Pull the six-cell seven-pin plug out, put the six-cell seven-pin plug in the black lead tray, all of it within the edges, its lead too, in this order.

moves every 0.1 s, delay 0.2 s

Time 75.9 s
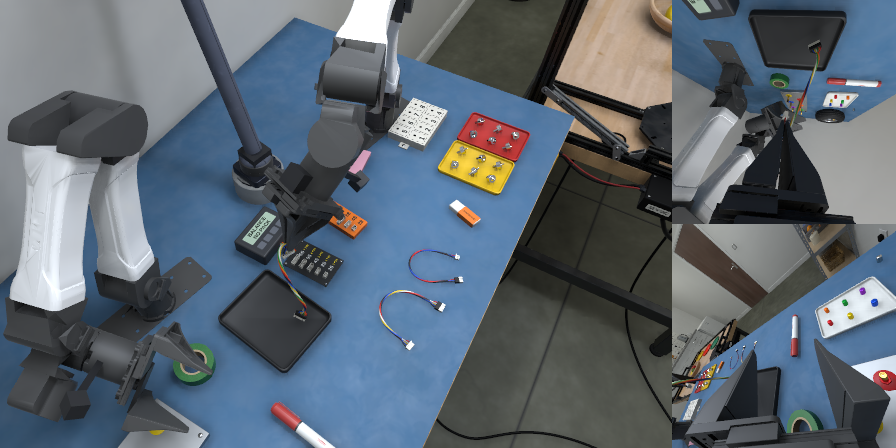C555 R457671305591536479463547420075 L483657354443568454564501423003

hold
hold
hold
hold
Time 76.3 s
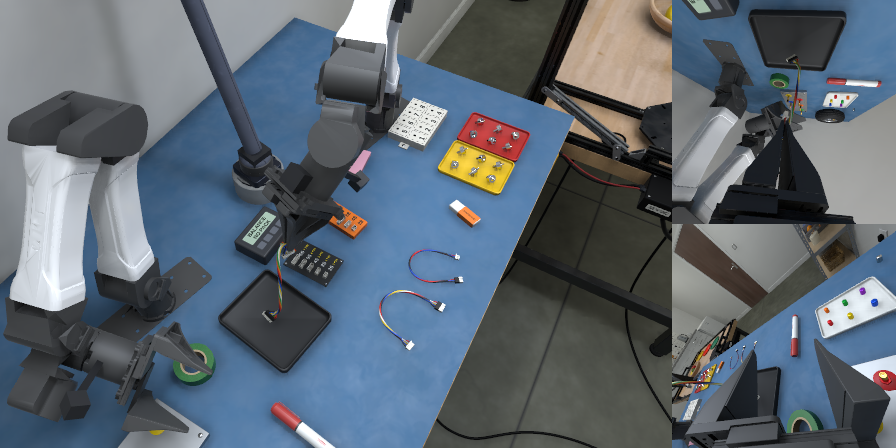C555 R457671305591536479463547420075 L483657354443568454564501423003

hold
hold
hold
hold
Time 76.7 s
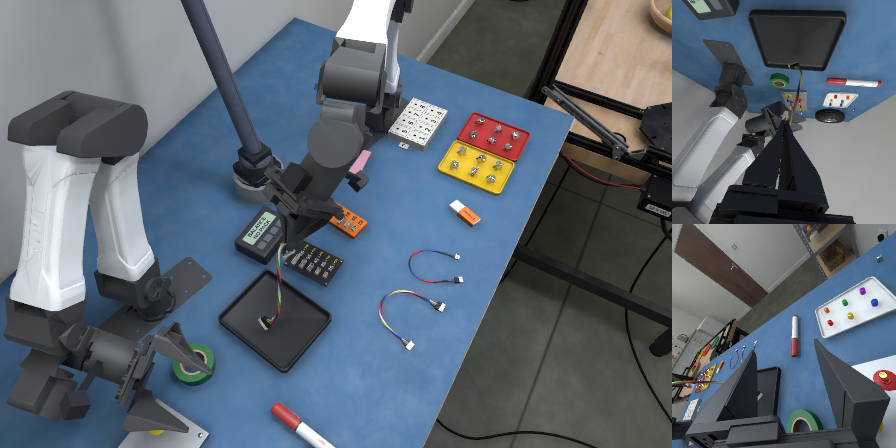C555 R457671305591536479463547420075 L483657354443568454564501423003

hold
hold
hold
hold
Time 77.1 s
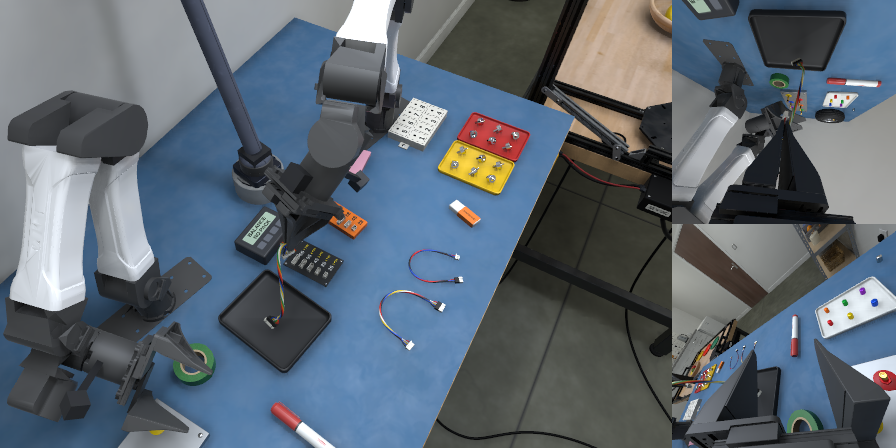C555 R457671305591536479463547420075 L483657354443568454564501423003

hold
hold
hold
hold
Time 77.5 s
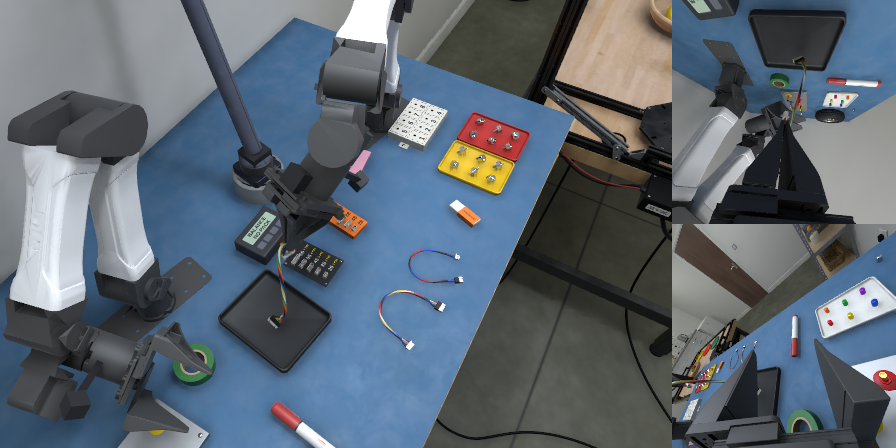C555 R457671305591536479463547420075 L483657354443568454564501423003

hold
hold
hold
hold
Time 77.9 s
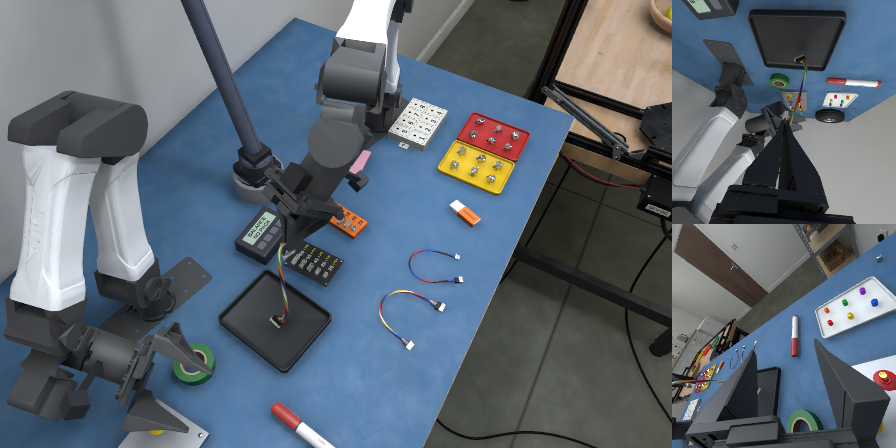C555 R457671305591536479463547420075 L483657354443568454564501423003

hold
hold
L498503500501498500500
L495505501501495500500
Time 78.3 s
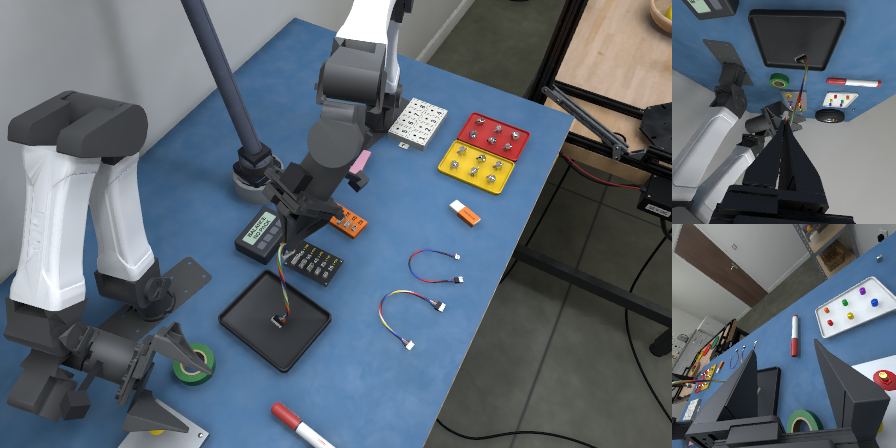C555 R457671305591536479463547420075 L483657354443568454564501423003

L491511504501490500500
L485519510501488500500
L483528513502490500500
L487533510
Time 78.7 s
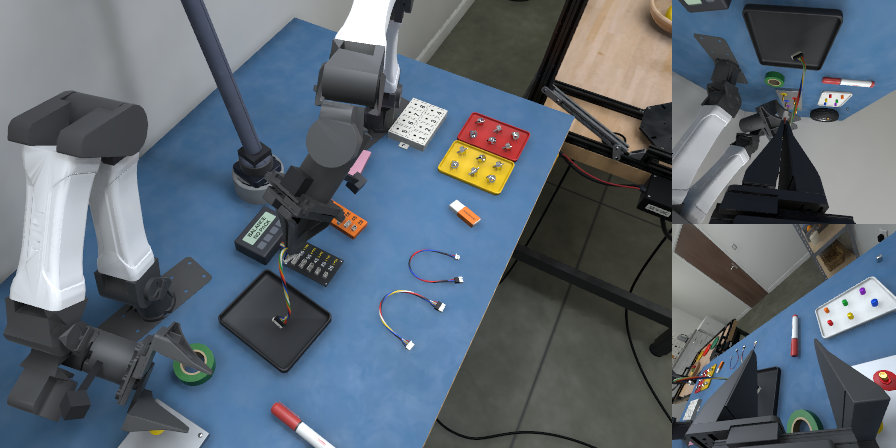C555 R457671305591536479463547420075 L483658353446567450569501427003

L492539505501497500500
L494542504501499500500
L492546504502500499500
L491551503
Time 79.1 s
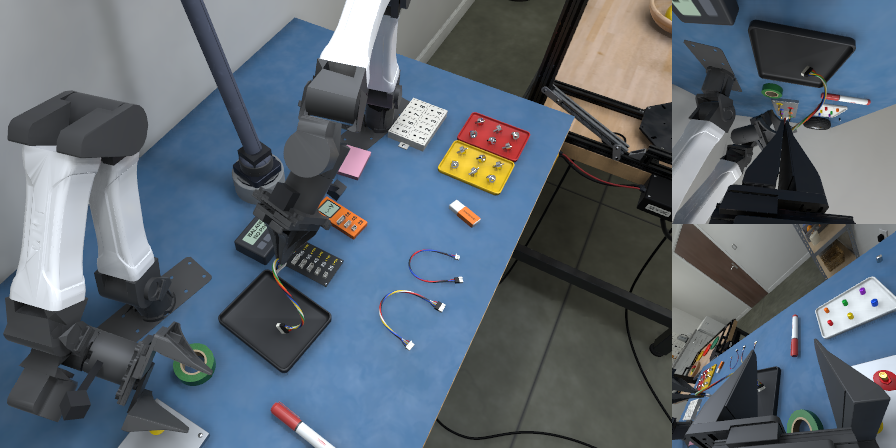C555 R457671305591536479463547420075 L479669355451568445575501434003

L492553504505501499500
L494550506
L496539506505500499500
L497527506
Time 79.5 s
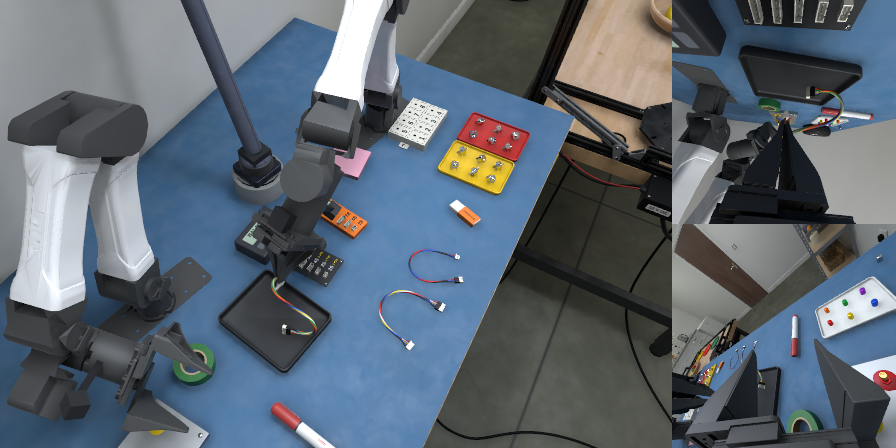C555 R457671305591536479463547420075 L477682354452568445575500434003

L497516505
hold
hold
hold
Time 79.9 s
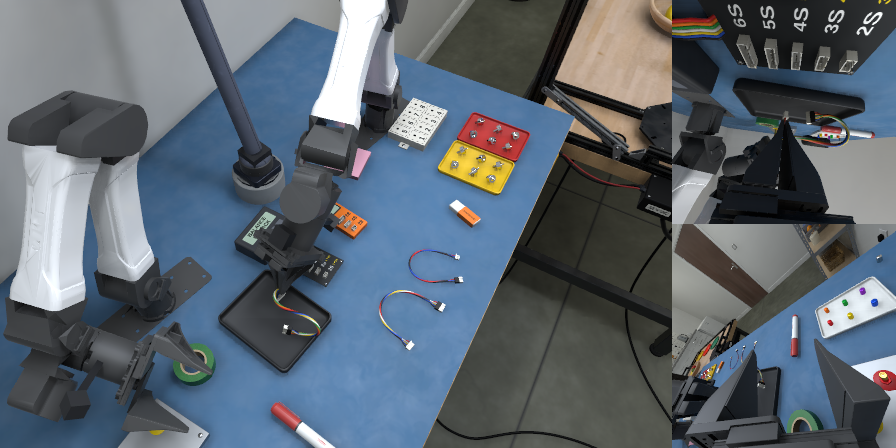C555 R457671305591536479463547420075 L476690354452569446576501435003

L491508510
L485507515
L482509517
L484510516
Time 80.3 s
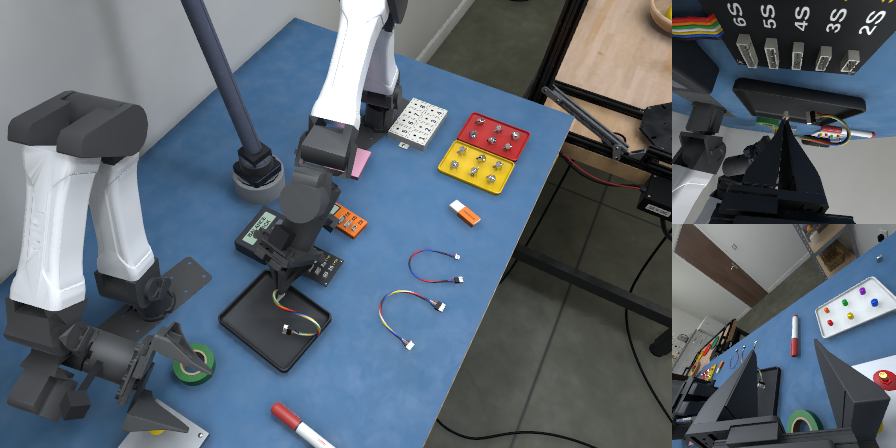C555 R457671305591536479463547420075 L476690354452569446576501435003

L489510512502500500500
L493510508
L495508505501500500500
hold
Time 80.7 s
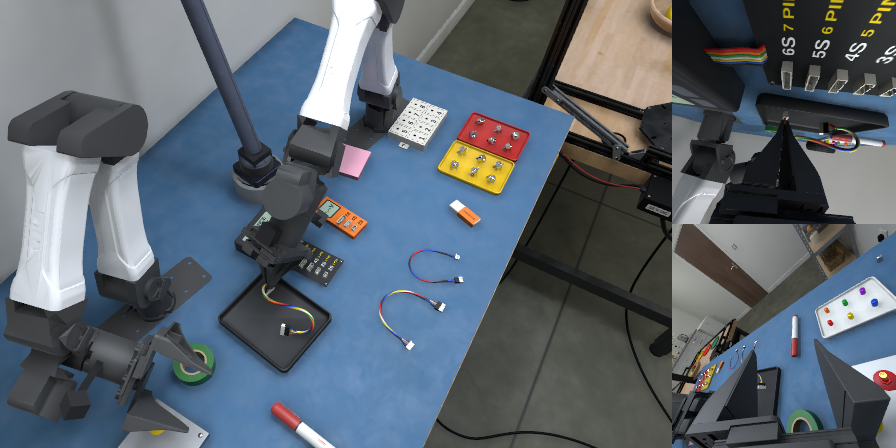C555 R457671305591536479463547420075 L471694359453571448575502434003

hold
hold
hold
hold
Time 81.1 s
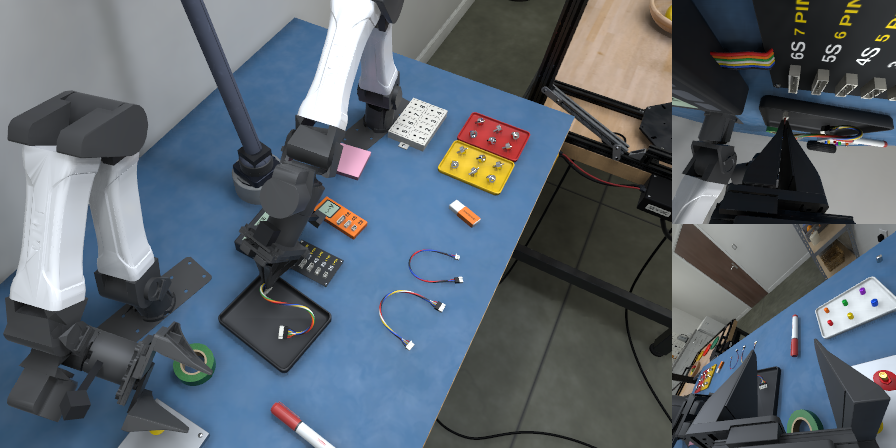C555 R457671305591536479463547420075 L470694359453570447576501435003

hold
L499507504
hold
hold
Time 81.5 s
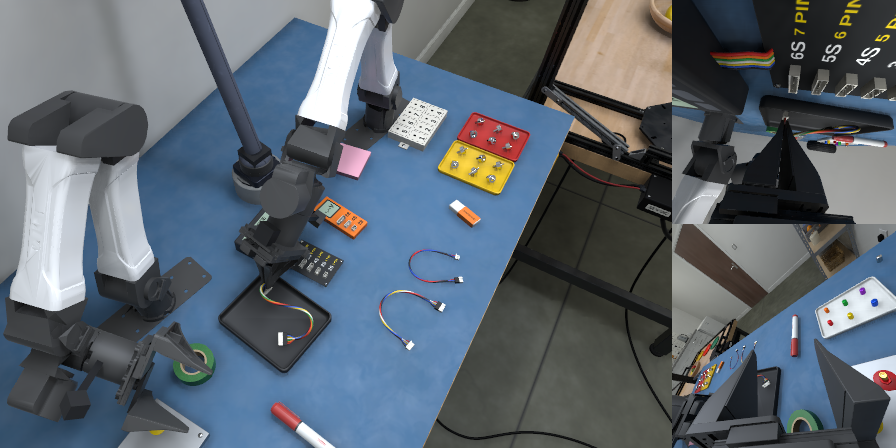C555 R457671305591536479463547420075 L470694359453570447576501435003

hold
hold
hold
hold
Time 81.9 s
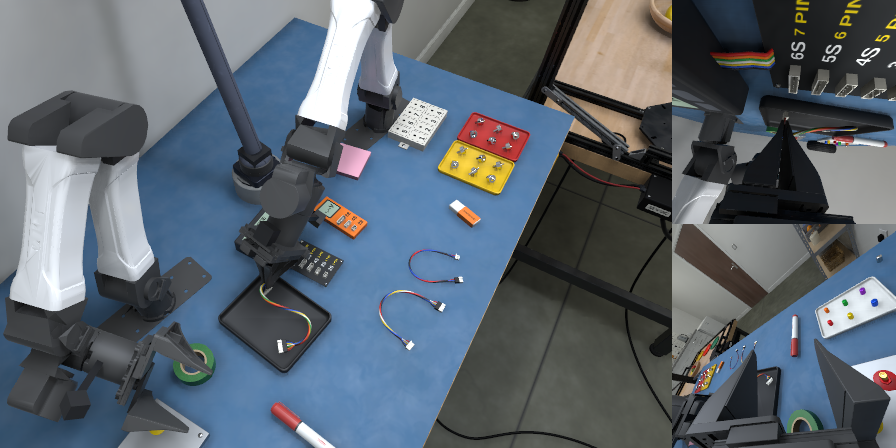C555 R457671305591536479463547420075 L470694359453570447576501434003

hold
hold
hold
hold
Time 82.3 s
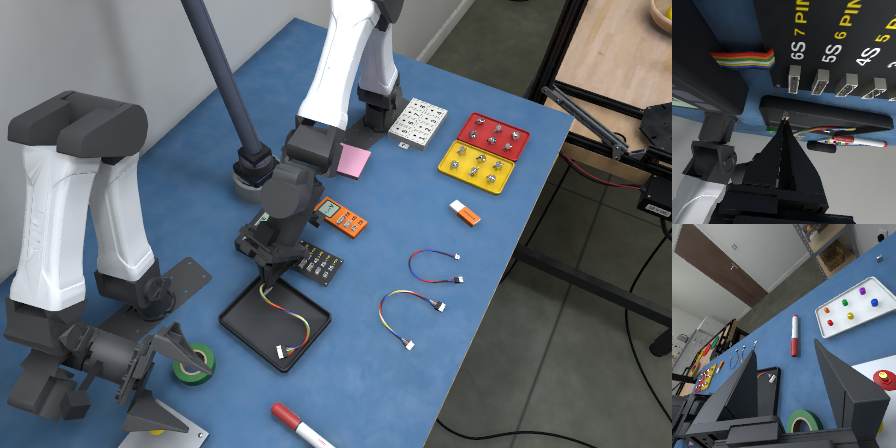C555 R457671305591536479463547420075 L470694359453570447576501434003

hold
hold
hold
hold
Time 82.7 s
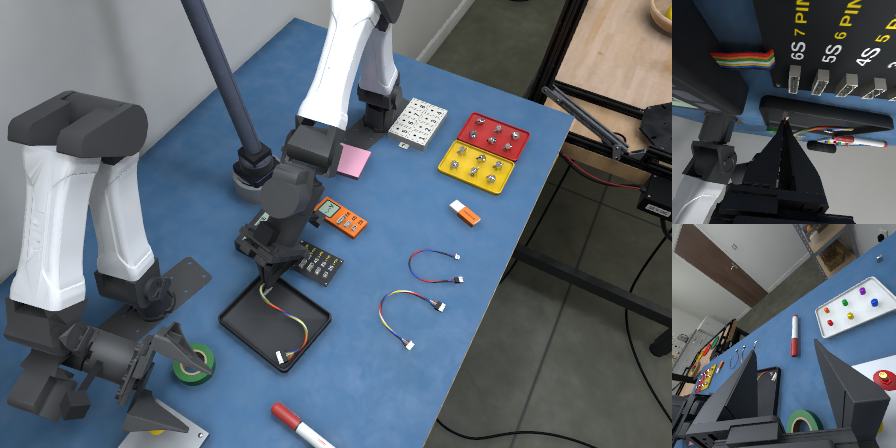C555 R457671305591536479463547420075 L470694359453570447576501434003

hold
hold
hold
L502506501
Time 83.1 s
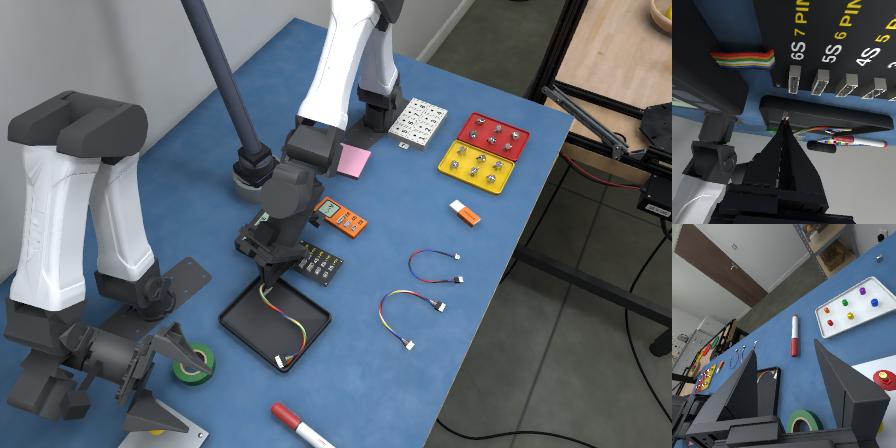C555 R457671305591536479463547420075 L470694359453570447576501434003

L505505498
L507503496
L510501493
L510500491501501501500
L507501491500501501520
L503502495
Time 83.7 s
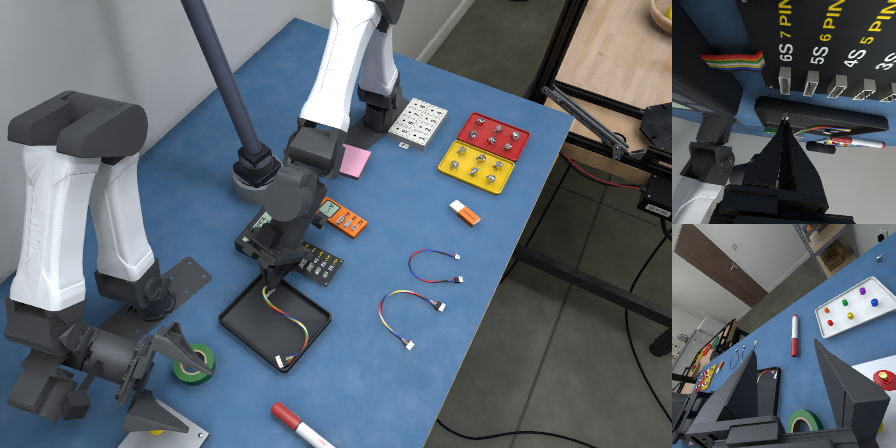C555 R457671305591536479463547420075 L473694358453571447576501435003

hold
hold
L501501498
L502497500
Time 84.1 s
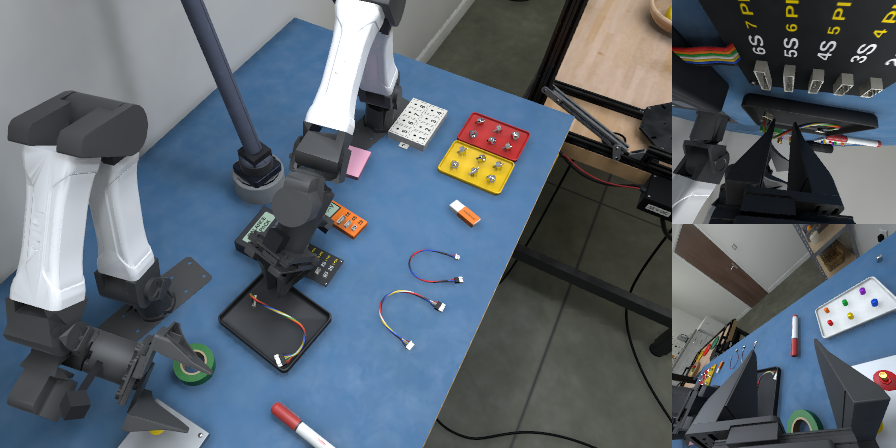C555 R457671305591536479463547420075 L474694356453570447575502434023

L503492502
L506481506
L510469509499500501505
L515456513497500501500
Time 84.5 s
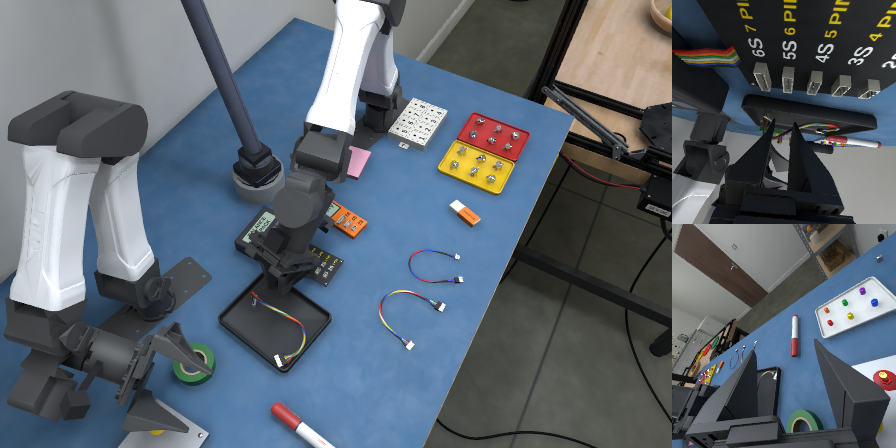C555 R457671305591536479463547420075 L475694356453571448575502434023

L518450517496500502500
L522449525497500502500
L525453530498500502500
L523463529
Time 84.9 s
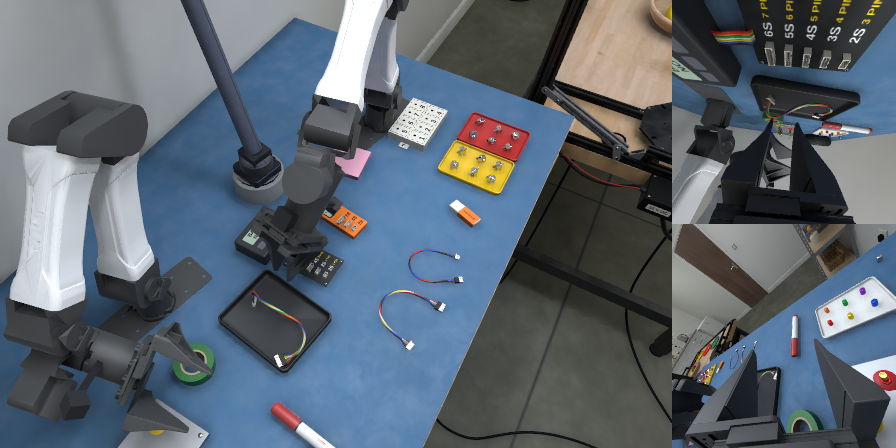C555 R457671305591536479463547420075 L479683360452570446576502434028

L518473523500501501503
L511485516
hold
hold
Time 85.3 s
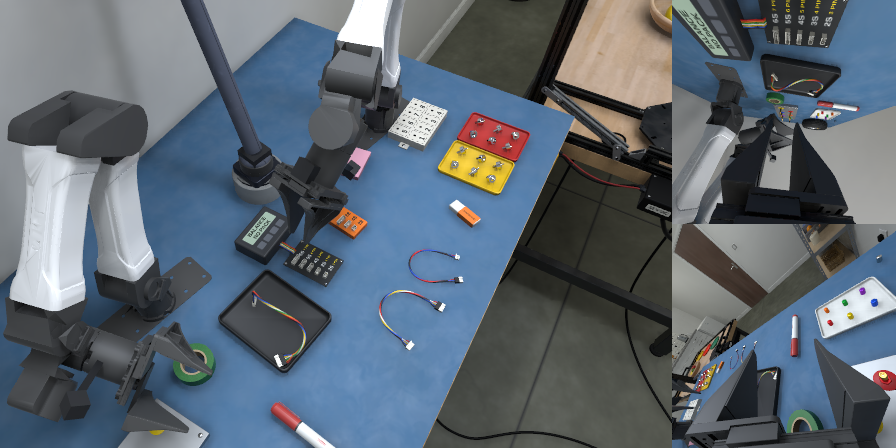C555 R457671305591536479463547420075 L486668368451567444575501434028

hold
hold
hold
hold
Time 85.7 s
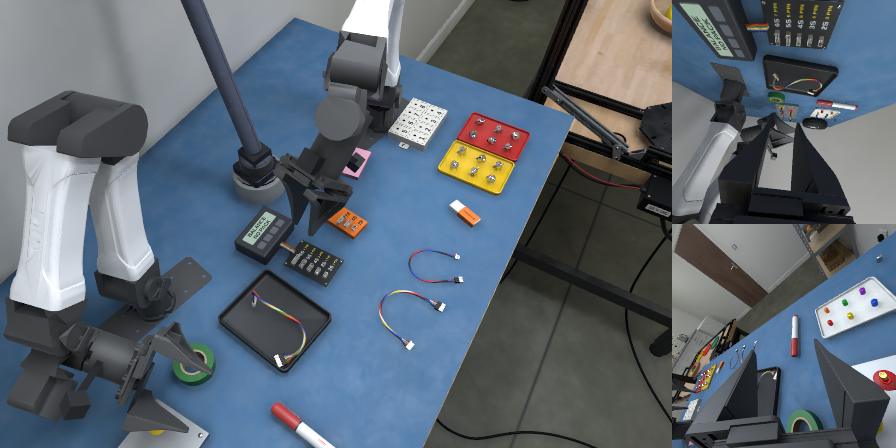C555 R457671305591536479463547420075 L487667369450567445575502434031

hold
hold
hold
hold
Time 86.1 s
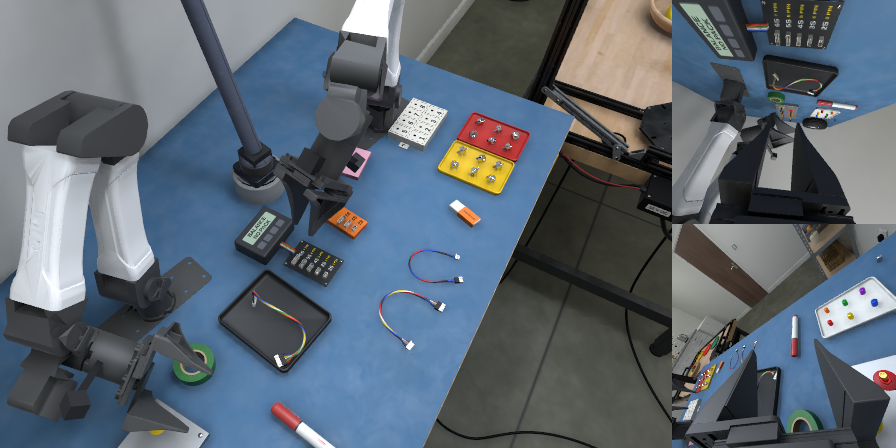C555 R457671305591536479463547420075 L487667369450567445575502434031

hold
hold
hold
hold
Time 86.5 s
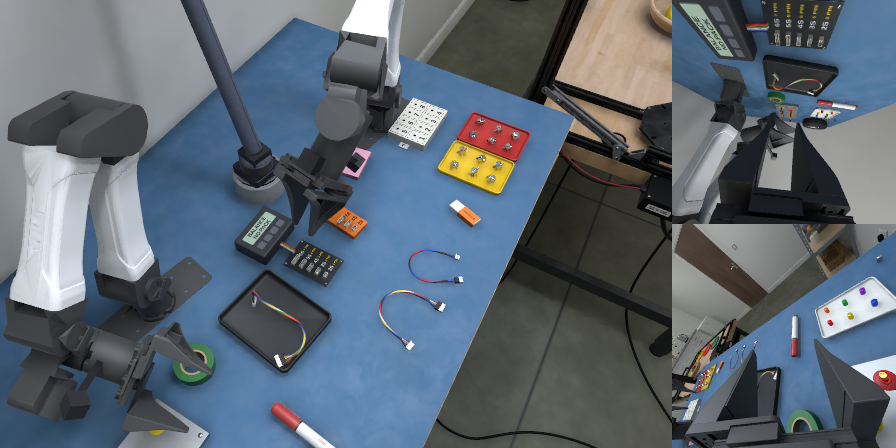C555 R457671305591536479463547420075 L487667369450567445575502434031

done
